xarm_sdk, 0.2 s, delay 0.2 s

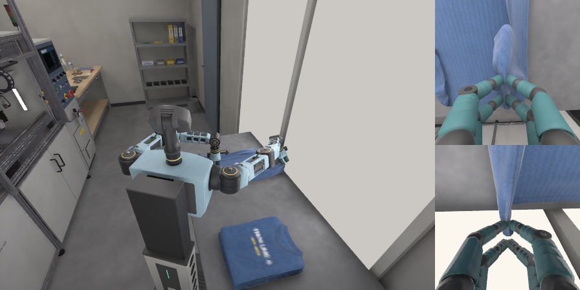R 646 -532 928, 22 -40 -89, 88 48 0, 0, tips 18 -6 132, 19 9 132, -19 5 132, -19 -5 131. L 433 -82 956, 0 1 -100, -91 -42 -1, 0, tips 19 3 131, 19 -12 131, -19 -13 130, -19 4 132. Base. Camera -540 -332 1810, 81 19 -56, 24 -97 1
right.set_servo_cartesian([646.3, -531.7, 927.8, -180.0, 27.0, 118.8])
right.set_gripper_position(0)
right.move_thumb(18.4, -6.5, 132.0)
right.move_index(18.6, 8.8, 132.2)
right.move_middle(-18.6, 5.2, 131.7)
right.move_ring(-18.6, -5.0, 131.5)
left.set_servo_cartesian([433.1, -82.0, 955.9, -179.6, 0.3, -65.0])
left.set_gripper_position(0)
left.move_thumb(19.1, 3.1, 131.0)
left.move_index(18.6, -12.5, 130.8)
left.move_middle(-18.6, -13.2, 130.3)
left.move_ring(-18.6, 3.6, 131.6)
base.move(0.0, 0.0, 0.0)

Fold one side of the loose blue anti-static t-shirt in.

right.set_servo_cartesian([645.1, -530.9, 928.2, -179.9, 27.0, 118.9])
right.move_thumb(18.4, 10.2, 123.4)
right.move_index(18.6, -15.3, 119.3)
right.move_middle(-18.6, -16.8, 119.0)
right.move_ring(-18.6, 16.8, 118.8)
left.set_servo_cartesian([432.8, -82.0, 956.0, -179.6, 0.3, -65.0])
left.move_thumb(19.1, -24.3, 111.5)
left.move_index(18.6, 27.8, 101.3)
left.move_middle(-18.6, 26.0, 102.4)
left.move_ring(-18.6, -35.8, 97.8)
base.move(-0.1, -0.1, 0.0)
